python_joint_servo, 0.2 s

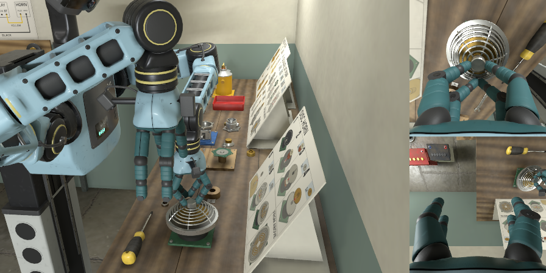R joints -11 108 43 108 -61 112 122, 358 -364 352, 0 0 -100, 0 100 0, 112, tips 19 -66 131, 19 66 131, -19 66 131, -19 -66 131. L joints 98 7 -101 104 -84 78 -62, 338 -58 101, -1 0 -100, -93 -37 1, 20, tips 18 18 130, 19 -18 130, -19 -4 131, -19 6 131. Torso joints 700. Base. Camera 495 -879 644, -12 90 -41, 99 12 -3
right.servo_j([-0.190, 1.891, 0.745, 1.886, -1.068, 1.952, 2.137])
right.gripper.move(0.112)
right.move_thumb(0.019, -0.066, 0.131)
right.move_index(0.019, 0.066, 0.131)
right.move_middle(-0.019, 0.066, 0.131)
right.move_ring(-0.019, -0.066, 0.131)
left.servo_j([1.707, 0.125, -1.762, 1.822, -1.469, 1.368, -1.089])
left.gripper.move(0.020)
left.move_thumb(0.018, 0.018, 0.130)
left.move_index(0.019, -0.018, 0.130)
left.move_middle(-0.019, -0.004, 0.131)
left.move_ring(-0.019, 0.006, 0.131)
torso.move(0.700)
base.move(0.000, 0.000, 0.000)

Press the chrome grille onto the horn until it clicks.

right.servo_j([-0.196, 1.897, 0.744, 1.877, -1.068, 1.949, 2.131])
left.servo_j([1.687, 0.117, -1.783, 1.806, -1.482, 1.355, -1.096])
left.gripper.move(0.005)
left.move_thumb(0.018, 0.005, 0.125)
left.move_index(0.019, 0.002, 0.122)
left.move_middle(-0.019, 0.018, 0.118)
left.move_ring(-0.019, -0.017, 0.118)
